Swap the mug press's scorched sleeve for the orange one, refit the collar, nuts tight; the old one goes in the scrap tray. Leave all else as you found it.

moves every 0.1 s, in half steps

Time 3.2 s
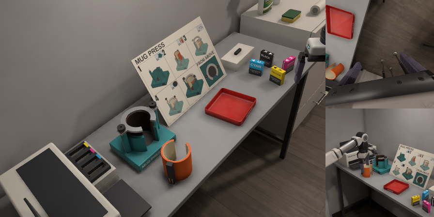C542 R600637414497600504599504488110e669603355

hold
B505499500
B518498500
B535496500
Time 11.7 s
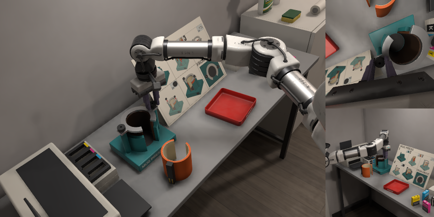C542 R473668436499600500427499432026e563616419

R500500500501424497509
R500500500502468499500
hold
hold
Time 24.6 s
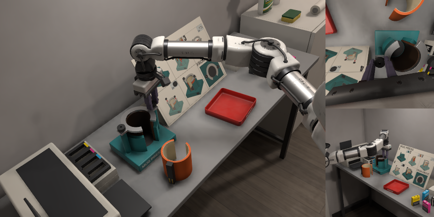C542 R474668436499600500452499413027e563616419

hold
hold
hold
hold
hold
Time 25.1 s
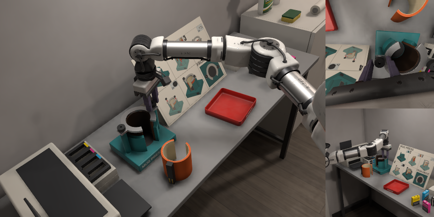C542 R473668436500600500454500411036e562616419

hold
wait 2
R500500500500548500500
R500500500501596502500
R500500500501622502500e498500501
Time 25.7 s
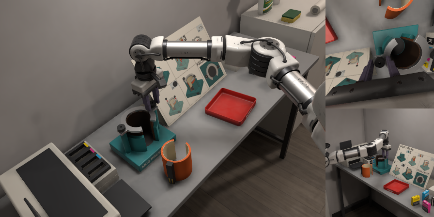C542 R473668436500600500429500430036e562616419

R500500500500624500500
R500500500500626500500
R500500500501626502500
R500500500501626502500
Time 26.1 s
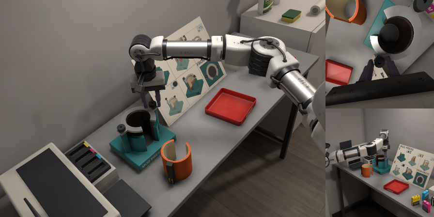C542 R473668436500600500400500510036e562615419

R500500500500626500500
R500500500500626500500
R500500500502624499500
R500500500503624501500
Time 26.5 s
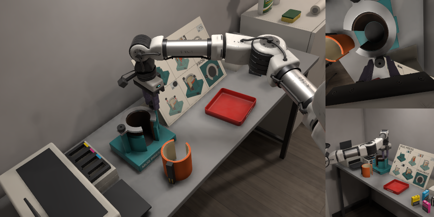C542 R474668436500600500444500583036e562614418

R500500500501624502500
R500500500501626502500
R501500502500626500500
R500500500500626500500e497498499
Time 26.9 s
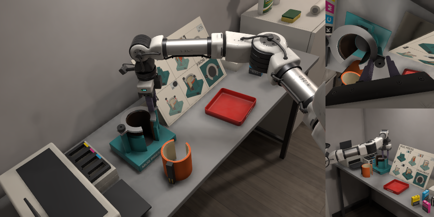C542 R473668436500600500527500596036e562612418

R500500500501624502500
R500500500503624501500
R500500500502626499500
R500500500500626500500
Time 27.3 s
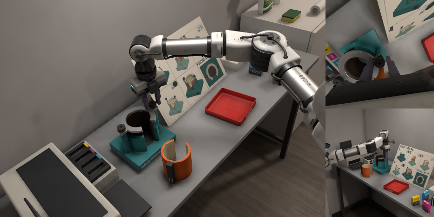C542 R473668436500600500591500541036e562611418

R500500500501626502500
R501500502501624502500
R500498500501624502500
R500500500500626500500
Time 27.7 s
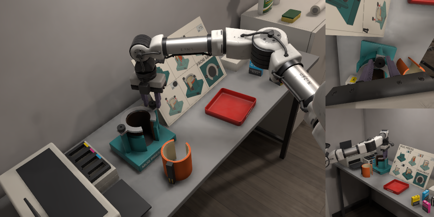C542 R473668436500600500590501457036e563608417

R500500500500618500464
R500500500500576500500
R500500500500532500500
R500500500
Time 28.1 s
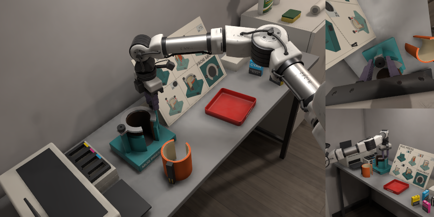C542 R473668436500600500554500416036e562606417

hold
hold
hold
hold
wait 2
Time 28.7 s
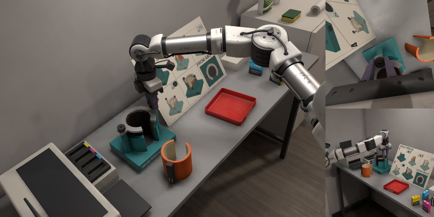C542 R473668436500600500553500415027e562606417

R500500500500452500500
R500500500500402500500
R500500500500376500500
R500500500499376498500
